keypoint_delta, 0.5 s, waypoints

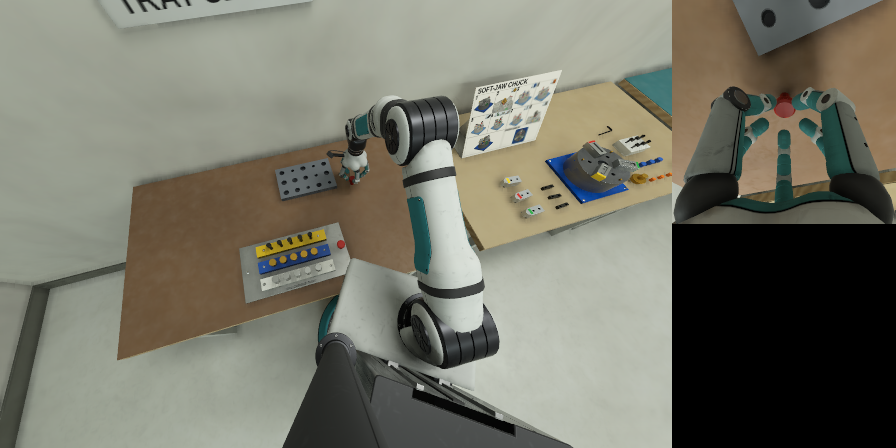R 75 807 598, 0 100 0, 86 0 51, 41, tips 0 -28 147, 27 -8 146, 17 23 146, -16 23 147, -27 -9 146. Base. Head 18 66. Camera 875, 0 91 41, 100 0 0

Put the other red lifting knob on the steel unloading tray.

R500528501509500505491500495t500505500i496501500m498496500r503496500l504502500 B500500500
